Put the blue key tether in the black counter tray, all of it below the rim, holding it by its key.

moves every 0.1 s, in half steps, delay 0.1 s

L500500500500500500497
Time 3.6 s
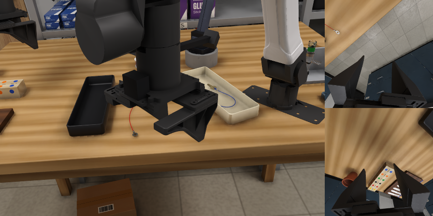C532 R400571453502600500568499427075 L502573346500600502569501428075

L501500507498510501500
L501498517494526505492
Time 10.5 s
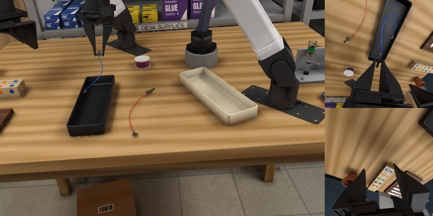C532 R400571453502600500569499427075 L457569417492600504402492483016

hold
hold
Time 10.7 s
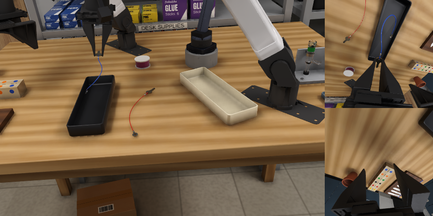C532 R400571453502600500569499427075 L456568417492600504402492484016

hold
hold
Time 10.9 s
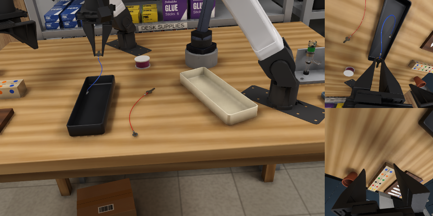C532 R400571453502600500569499427075 L456568417492600504402492484016

hold
hold
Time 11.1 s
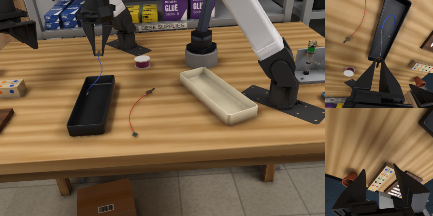C532 R400571453502600500569499427075 L456568417492600504402492484016

hold
L493522495
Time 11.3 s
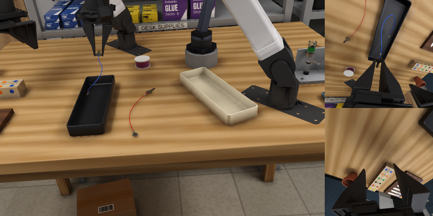C532 R400571453502600500569499427075 L456568417492600504402492484016

L491540495
L494562492499500490500
L498586488500500482500
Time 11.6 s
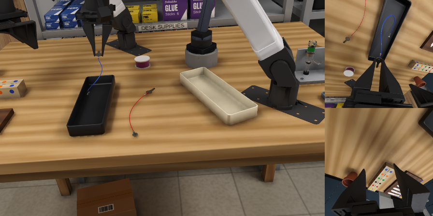C532 R400571453502600500569499427075 L456569417491600504402492484016

L498596488498500473500
L494602490500500472500
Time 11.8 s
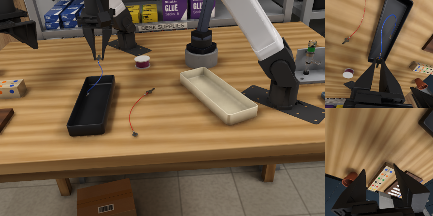C532 R400571453502600500569499427075 L456572416494600503401494484016

L476606497
L460600502502500490500
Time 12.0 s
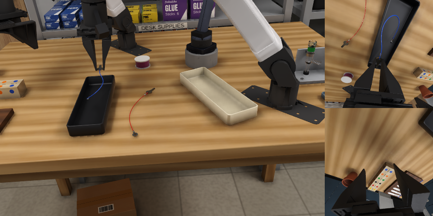C532 R400571453502600500569499427075 L456579415500600502401501484016

L460588502
L470580502503500503500
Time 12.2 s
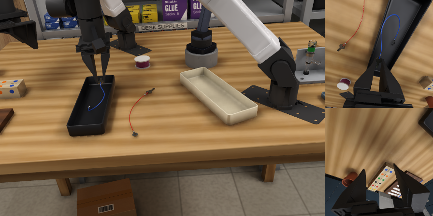C532 R400571453502600500569499427075 L455587415506600502402506483016

L485568497503500500500
L502562496502500496500
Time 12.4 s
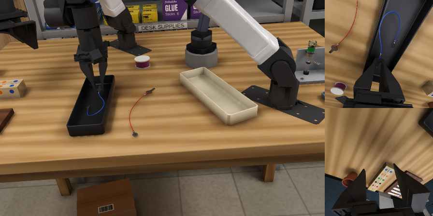C532 R400571453502600500569499427075 L452592416506600502402506483016

hold
L507540496
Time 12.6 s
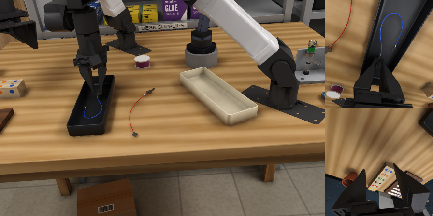C532 R400571453502600500569499427075 L452595416505600502402505483016

hold
hold
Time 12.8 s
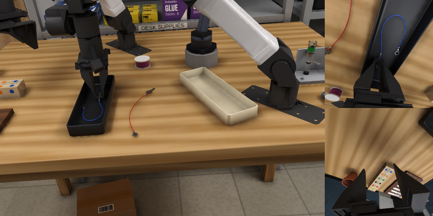C532 R400571453502600500569499427075 L453597415506600502402506483016

hold
hold
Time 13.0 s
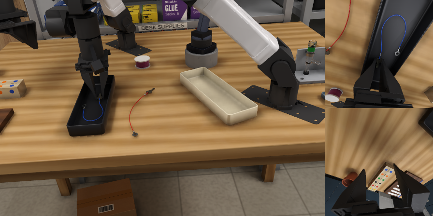C532 R400571453502600500569499427075 L453597415506600502402506483016

L503520497
L502516499500500494510
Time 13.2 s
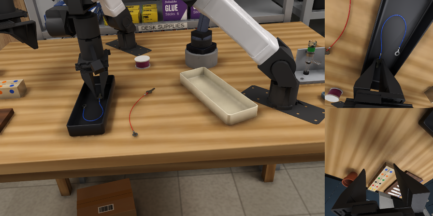C532 R400571453502600500569499427075 L452597415506600502402506483016

hold
hold
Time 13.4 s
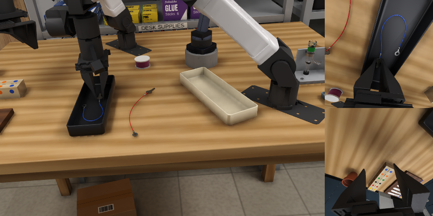C532 R400571453502600500569499427075 L453597415506600502402506483017

hold
L502514499
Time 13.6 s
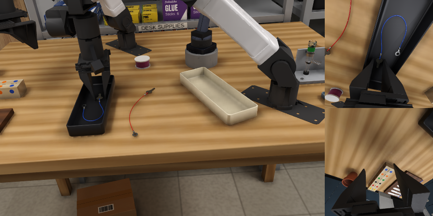C532 R400571453502600500569499427075 L453597415506600502402507483026

L507500496499500493500
L513478494
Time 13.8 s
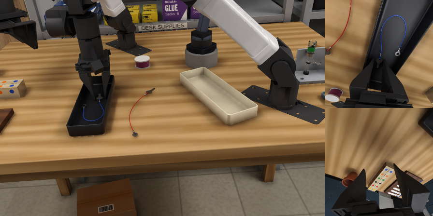C532 R400571453502600500569499427075 L453597415507600502402507483026

L509438495499500498500
L500400494501502507529
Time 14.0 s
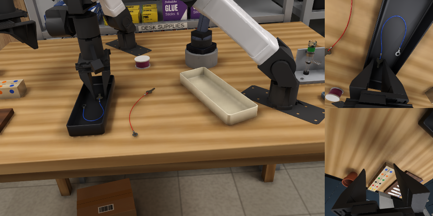C532 R400571453502600500569499427075 L453596415507600502402507483026

L501372492501502517500
L509358482501502523540
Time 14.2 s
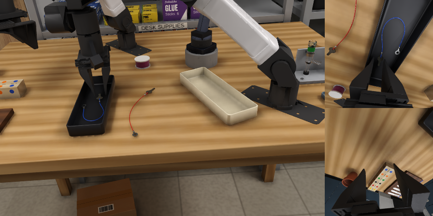C532 R400571453502600500569499427075 L453593415508600502402508483030

L530358470501502523524
L545370457
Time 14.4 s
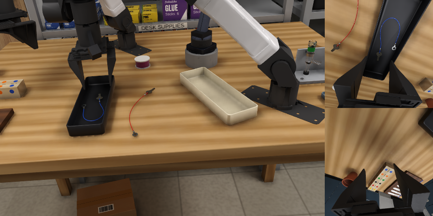C532 R400571453502600500569499427075 L453586415504600502402505483070

L554406452
L554446455497500500500
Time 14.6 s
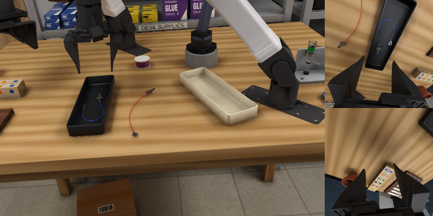C532 R400571453502600500569499427075 L454575413496600504401497484075

L541480468
hold
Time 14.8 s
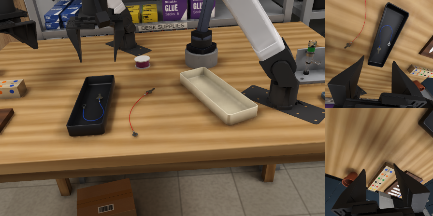C532 R400571453502600500569499427075 L458569410494600504402495483075

L515496490
hold
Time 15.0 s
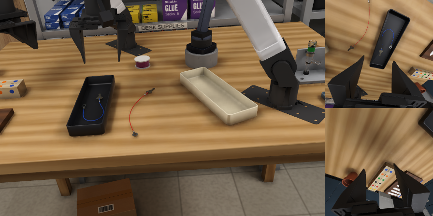C532 R400571453502600500569499427075 L460570408497600503402497483075

hold
hold
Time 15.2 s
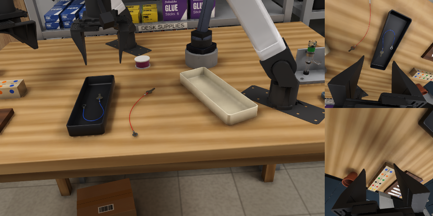C532 R400571453502600500569499427075 L461570408498600503401498483075

hold
hold
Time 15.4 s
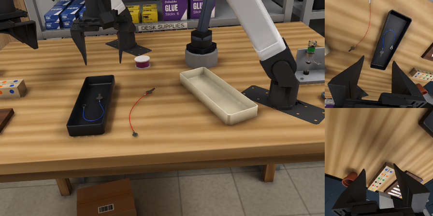C532 R400571453502600500569499427075 L461570408498600503401498483075

hold
hold
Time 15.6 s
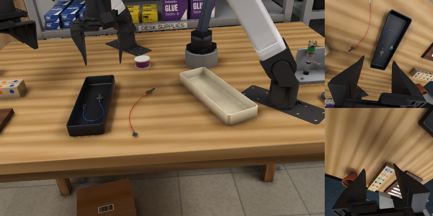C532 R400571453502600500569499427075 L461570408498600503401498483075

hold
hold
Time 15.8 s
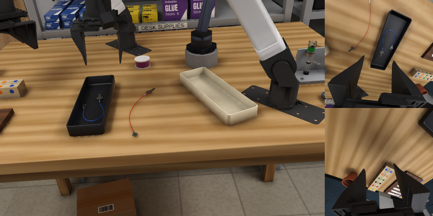C532 R400571453502600500569499427075 L461570408498600503401498483075

hold
hold
hold
hold
hold
hold
hold
hold
hold
hold
hold
hold
hold
hold
hold
hold
hold
hold
hold
hold
hold
hold
hold
hold
hold
hold
hold
hold
hold
hold
hold
hold
hold
hold
hold
hold
hold
hold
hold
hold
hold
hold
hold
hold
hold
hold
hold
hold
hold
hold
L505486493
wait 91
done
